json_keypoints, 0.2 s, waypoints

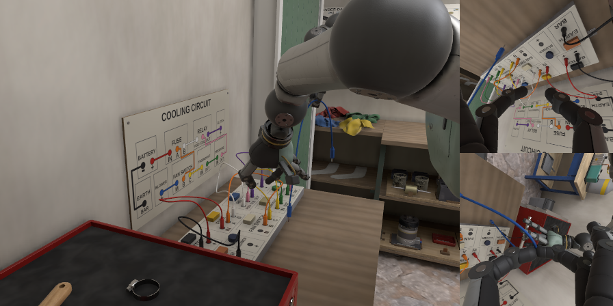R 388 -112 398, -12 77 -62, -30 57 76, 0, tips 0 -9 128, 23 78 145, 0 6 131, -23 78 145. L 493 71 236, 27 -48 -83, 79 61 -9, 24, tips 0 22 144, 23 -103 129, 0 -20 146, -23 -102 129. Base. Camera 337 843 544, 27 -92 -29, -96 -29 1
{"right": {"points": [402.0, -204.8, 472.5, 390.8, -117.9, 389.9, 384.8, -106.4, 405.2], "thumb": [0.0, -8.7, 128.1], "index": [23.0, 77.6, 145.3], "middle": [0.0, 5.9, 130.9], "ring": [-23.0, 77.9, 144.8]}, "left": {"points": [460.2, 128.4, 335.4, 510.4, 83.9, 233.5, 475.6, 57.1, 237.6], "thumb": [0.0, 21.7, 144.5], "index": [23.0, -102.7, 129.0], "middle": [0.0, -20.2, 146.4], "ring": [-23.0, -102.3, 129.3]}, "base": [0.0, 0.0, 0.000]}

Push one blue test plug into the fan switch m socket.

{"right": {"points": [454.5, -180.5, 497.0, 461.7, -78.6, 433.3, 461.4, -69.3, 451.2], "thumb": [0.0, -1.8, 124.0], "index": [23.0, 77.3, 145.4], "middle": [0.0, -6.4, 122.5], "ring": [-23.0, 78.2, 144.5]}, "left": {"points": [459.9, 127.7, 334.5, 510.3, 83.2, 232.6, 475.0, 56.2, 236.8], "thumb": [0.0, 21.8, 144.4], "index": [23.0, -102.4, 129.4], "middle": [0.0, -20.5, 146.2], "ring": [-23.0, -102.9, 128.6]}, "base": [0.1, 0.1, 0.000]}
